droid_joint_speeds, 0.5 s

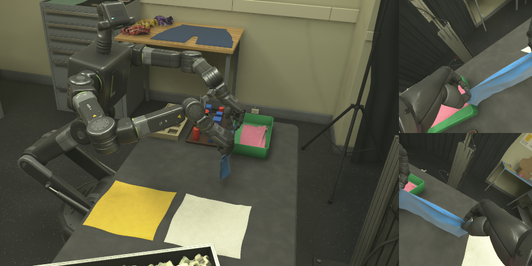R joints 92 52 -70 87 70 -66 39, 647 -274 160, 2 19 -98, 100 0 2, 0, tips 15 46 124, 15 61 125, 6 44 65, -10 42 58, -21 41 53. L joints 100 1 -81 64 53 -77 66, 655 -78 161, 3 -7 -100, -100 0 -3, 0, tips 16 -39 123, 17 -53 123, 7 -45 63, -10 -43 56, -22 -42 51. Torso joints 176. Base. Camera 812 -1431 932, -19 84 -51, 97 24 4

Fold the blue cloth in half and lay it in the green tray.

[0.08, -0.06, 0.01, 0.03, -0.05, -0.10, 0.06, 1.00, 0.000, 0.001, 0.000, 0.001, -0.001, -0.002, 0.000, 0.000, 0.000, 0.000, 0.000, 0.000, 0.000, 0.000, 0.000, 0.06, 0.10, 0.02, 0.10, 0.05, -0.02, 0.01, 1.00, 0.000, 0.000, 0.000, 0.000, 0.000, 0.000, 0.000, 0.000, 0.000, 0.000, 0.000, 0.000, 0.000, 0.000, 0.000, 0.002, 0.000, 0.000, 0.000]
